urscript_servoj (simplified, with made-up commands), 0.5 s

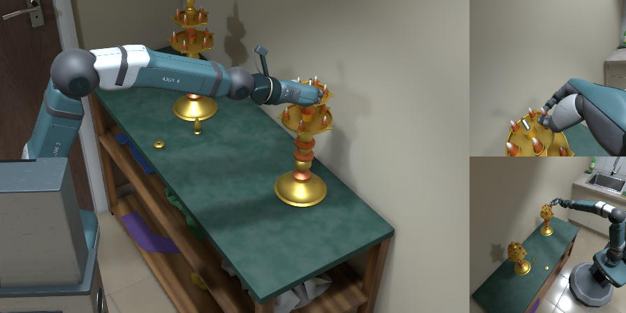R joints 73 16 96 3 69, 292 -648 369, 72 -45 -53, -53 -85 0, 0, tips 16 36 124, 17 57 125, 7 45 63. Torso joints 485. Base. Camera -988 -404 1253, 76 -3 -65, -4 -100 0
servoj([1.2802, 0.2871, 1.6668, 0.0480, 1.2124])
rq_move(254)
set_thumb([0.016, 0.036, 0.124])
set_index([0.017, 0.057, 0.125])
set_middle([0.007, 0.045, 0.063])
set_torso([0.485])
set_base([0.000, 0.000, 0.0000])

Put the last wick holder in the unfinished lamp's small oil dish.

servoj([1.2781, 0.2925, 1.6811, 0.0281, 1.2133])
rq_move(255)
set_thumb([0.018, 0.050, 0.119])
set_index([0.019, 0.043, 0.120])
set_base([0.000, 0.000, -0.0002])
